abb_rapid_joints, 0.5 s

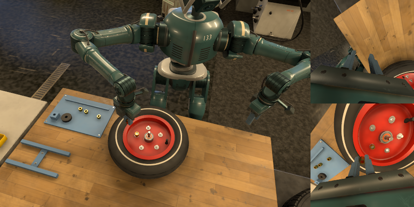R joints 107 53 -106 104 -80 85 -94, 452 -250 146, -1 0 -100, 59 80 0, 16. L joints 100 61 -88 111 -81 98 90, 418 269 195, 0 -1 -100, 63 -78 1, 39. Torso joints 399. Base. Camera 981 -126 894, -65 -2 -76, -8 100 5
T_ROB_R: MoveAbsJ [106.8,53.2,-106.2,104.4,-80.4,85.4,-94.2], vmax, fine, tool0;
T_ROB_R: g_MoveTo 16.0;
T_ROB_L: MoveAbsJ [100.5,60.7,-88.0,110.9,-80.6,98.0,90.2], vmax, fine, tool0;
T_ROB_L: g_MoveTo 39.0;
Set_torso [399.3];
Set_base [0.0,0.0,0.0];

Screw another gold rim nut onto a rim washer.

T_ROB_R: MoveAbsJ [99.6,31.0,-101.0,87.0,-81.3,84.7,-141.6], vmax, fine, tool0;
T_ROB_R: g_MoveTo 0.1;
